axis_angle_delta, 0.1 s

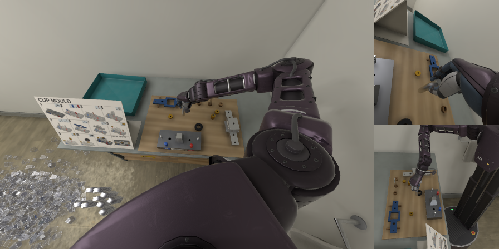R 459 -194 187, 0 0 -100, 95 31 0, 9, tips 13 27 104, 20 49 105, 5 48 105, -9 36 48, -18 35 43. Base. Head -28 62. Camera 108 -33 721, 41 -22 -88, -47 -88 0

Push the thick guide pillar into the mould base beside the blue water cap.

position: -2.7 5.1 0.2; rotation: 0.58 0.71 0.39 0.3; gripper: 0.0; thumb: 0.1 0.9 -0.3; index: -0.1 -0.4 -0.1; middle: 0.0 -0.3 -0.2; ring: 0.0 0.0 0.0; little: 0.0 0.0 0.1
base: 0.0 0.0 0.0
